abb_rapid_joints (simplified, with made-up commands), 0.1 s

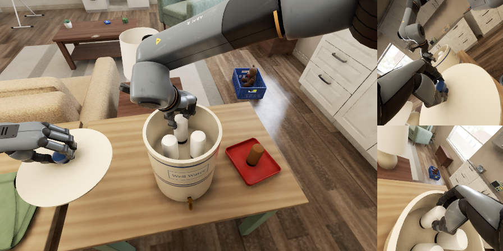R joints 121 26 -108 91 -91 75 -63, 506 59 270, 0 0 -100, 87 -50 0, 37, tips 16 19 123, 26 72 124, 6 74 124, -13 40 64. L joints -29 51 36 116 -67 85 107, 344 335 290, 19 -25 -95, -34 89 -30, 25, tips 17 -26 123, 25 -67 125, 6 -67 124, -14 -62 121. Torso joints 647. Camera 128 6 679, 65 4 -76, 7 -100 0
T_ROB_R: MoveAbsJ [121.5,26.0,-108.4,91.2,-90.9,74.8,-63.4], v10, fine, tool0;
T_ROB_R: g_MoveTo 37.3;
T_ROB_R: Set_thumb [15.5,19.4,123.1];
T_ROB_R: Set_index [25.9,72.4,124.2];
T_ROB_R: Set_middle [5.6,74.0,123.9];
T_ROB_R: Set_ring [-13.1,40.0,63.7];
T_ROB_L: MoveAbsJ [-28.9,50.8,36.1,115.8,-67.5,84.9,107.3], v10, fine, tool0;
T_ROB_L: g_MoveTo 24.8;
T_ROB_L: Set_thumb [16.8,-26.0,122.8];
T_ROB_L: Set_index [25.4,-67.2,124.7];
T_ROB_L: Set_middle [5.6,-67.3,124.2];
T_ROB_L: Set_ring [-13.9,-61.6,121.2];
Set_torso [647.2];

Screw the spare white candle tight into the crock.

T_ROB_R: MoveAbsJ [119.4,18.2,-108.9,77.7,-79.9,88.5,-47.9], v600, fine, tool0;
T_ROB_R: g_MoveTo 22.7;
T_ROB_R: Set_thumb [19.5,44.4,117.1];
T_ROB_R: Set_index [24.9,60.0,121.5];
T_ROB_R: Set_middle [5.6,61.0,120.9];
T_ROB_R: Set_ring [-13.1,40.0,61.3];
T_ROB_L: MoveAbsJ [-28.9,50.9,36.4,116.0,-67.2,85.0,107.6], v20, fine, tool0;
T_ROB_L: g_MoveTo 10.0;
T_ROB_L: Set_thumb [19.9,-51.3,114.8];
T_ROB_L: Set_index [23.4,-46.7,116.9];
T_ROB_L: Set_middle [5.6,-55.0,118.8];
T_ROB_L: Set_ring [-14.1,-62.1,121.2];
